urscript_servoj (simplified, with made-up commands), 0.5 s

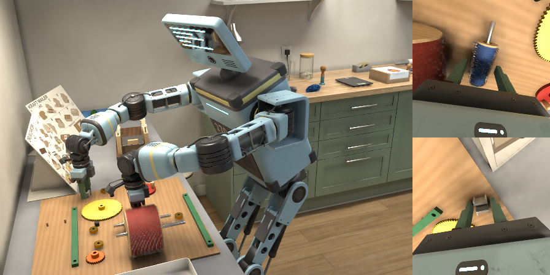R joints 110 17 -105 47 -81 75 64, 657 -198 845, 0 0 -100, -57 -82 0, 38. L joints 114 25 -104 84 -89 76 49, 548 123 869, 0 0 -100, -18 -98 0, 62. Torso joints 427. Base. Camera 886 1313 1620, -43 -83 -36, -88 47 -4
right: servoj([1.9205, 0.2904, -1.8396, 0.8149, -1.4175, 1.3108, 1.1239])
right: rq_move(166)
left: servoj([1.9863, 0.4313, -1.8110, 1.4744, -1.5556, 1.3325, 0.8598])
left: rq_move(110)
set_torso([0.427])
set_base([0.000, 0.000, 0.0000])

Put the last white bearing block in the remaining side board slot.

right: servoj([1.9155, 0.2886, -1.8401, 0.8106, -1.4188, 1.3072, 1.1223])
left: servoj([1.9786, 0.4219, -1.8439, 1.4621, -1.5560, 1.2951, 0.8580])
set_base([0.000, 0.000, -0.0001])
